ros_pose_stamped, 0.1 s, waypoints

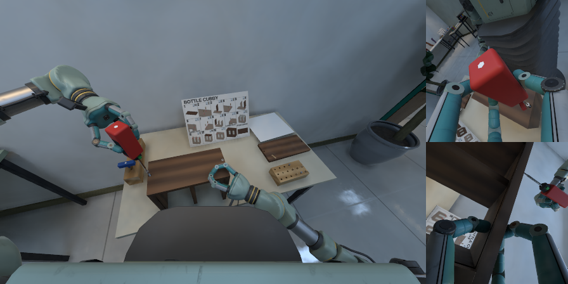R 368 11 245, 50 87 0, 0 0 100, 10, tips 0 -19 133, 5 8 131, -7 8 130. L 366 229 438, -50 -76 -42, -81 58 -7, 33, tips 0 38 147, 12 -15 143, -10 -13 142. Base. Head 0 49. Camera 102 1 729, 66 0 -75, 0 -100 0
right_pose: {position: {x: 0.3677, y: 0.0105, z: 0.2447}, orientation: {x: 0.183, y: 0.682, z: 0.685, w: 0.182}}
right_gripper: {position: 0.0097}
right_thumb: {thumb_x: 0.0000, thumb_y: -0.0191, thumb_z: 0.1330}
right_index: {index_x: 0.0048, index_y: 0.0078, index_z: 0.1309}
right_middle: {middle_x: -0.0067, middle_y: 0.0079, middle_z: 0.1305}
left_pose: {position: {x: 0.3664, y: 0.2287, z: 0.4375}, orientation: {x: 0.369, y: -0.757, z: 0.272, w: 0.466}}
left_gripper: {position: 0.0326}
left_thumb: {thumb_x: 0.0000, thumb_y: 0.0375, thumb_z: 0.1465}
left_index: {index_x: 0.0119, index_y: -0.0148, index_z: 0.1431}
left_middle: {middle_x: -0.0098, middle_y: -0.0131, middle_z: 0.1415}
base: {forward: 0.0000, left: 0.0000, turn_left: 0.000}
head: {pan: 0.001, tilt: 0.851}

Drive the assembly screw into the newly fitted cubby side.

right_pose: {position: {x: 0.3672, y: 0.0104, z: 0.2437}, orientation: {x: 0.181, y: 0.686, z: 0.681, w: 0.183}}
right_gripper: {position: 0.0118}
right_thumb: {thumb_x: 0.0000, thumb_y: 0.0060, thumb_z: 0.1106}
right_index: {index_x: -0.0102, index_y: -0.0152, index_z: 0.1099}
right_middle: {middle_x: 0.0151, middle_y: -0.0088, middle_z: 0.1042}
left_pose: {position: {x: 0.3666, y: 0.2296, z: 0.4313}, orientation: {x: 0.367, y: -0.759, z: 0.270, w: 0.465}}
left_gripper: {position: 0.0174}
left_thumb: {thumb_x: 0.0000, thumb_y: -0.0087, thumb_z: 0.1205}
left_index: {index_x: -0.0003, index_y: 0.0170, index_z: 0.1258}
left_middle: {middle_x: -0.0069, middle_y: 0.0166, middle_z: 0.1306}
base: {forward: 0.0006, left: 0.0001, turn_left: -0.001}
head: {pan: 0.014, tilt: 0.849}
